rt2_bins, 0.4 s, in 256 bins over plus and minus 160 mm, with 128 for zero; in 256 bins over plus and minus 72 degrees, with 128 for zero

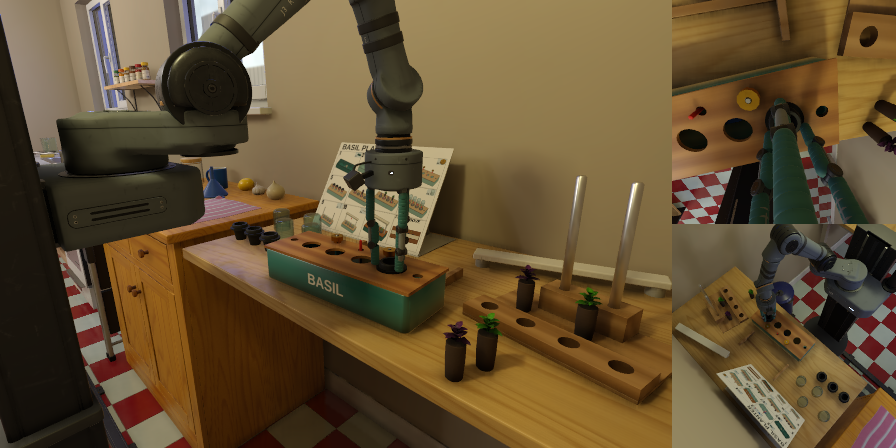R 434 -219 102, 0 0 -100, 55 -83 0, 45. Base. Camera -111 -639 370, 66 69 -28, 72 -70 -2

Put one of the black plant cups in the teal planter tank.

0 128 128 128 128 128 128 168 128 128 128
